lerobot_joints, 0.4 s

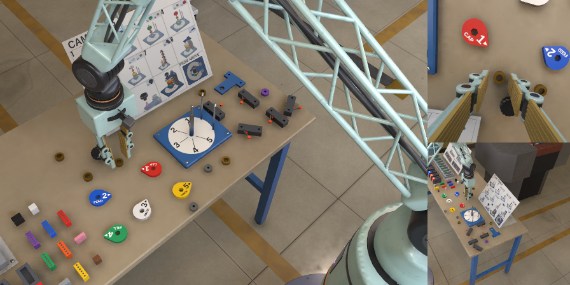R joints -20 48 105 1 26 20, 747 268 843, 0 1 -100, 0 100 1, 40. Torso joints 155. Camera 85 585 1860, 41 -43 -80, -68 -73 5
{"j1.pos": -20.4, "j2.pos": 48.2, "j3.pos": 105.3, "j4.pos": 0.6, "j5.pos": 26.3, "j6.pos": 19.7, "grip.pos": 22, "t1.pos": 155.2}

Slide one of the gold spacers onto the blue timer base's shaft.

{"j1.pos": -20.5, "j2.pos": 49.3, "j3.pos": 105.3, "j4.pos": 0.6, "j5.pos": 25.3, "j6.pos": 19.7, "grip.pos": 22, "t1.pos": 155.2}
